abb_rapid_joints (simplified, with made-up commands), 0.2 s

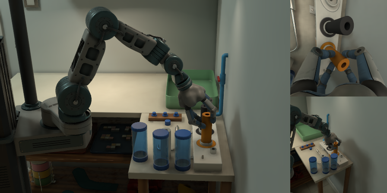R joints 68 -74 18 114 8 19 55, 603 -154 136, 49 -9 -87, 50 -79 36, 36, tips 0 -27 157, 27 0 156, 0 28 157, -29 0 157. Torso joints 578. Base. Camera 150 -1413 812, 16 90 -40, 98 -19 -3
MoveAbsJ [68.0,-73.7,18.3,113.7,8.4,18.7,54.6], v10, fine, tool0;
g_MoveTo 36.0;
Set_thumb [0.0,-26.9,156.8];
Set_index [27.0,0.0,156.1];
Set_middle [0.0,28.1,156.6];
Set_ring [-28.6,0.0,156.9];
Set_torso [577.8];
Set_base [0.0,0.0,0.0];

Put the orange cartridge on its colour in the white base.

MoveAbsJ [68.0,-73.6,19.1,114.1,8.3,17.5,54.7], v40, fine, tool0;
g_MoveTo 21.1;
Set_thumb [0.0,-15.2,151.8];
Set_index [13.0,-1.0,150.1];
Set_middle [-2.0,11.1,149.6];
Set_ring [-10.7,-1.0,148.9];
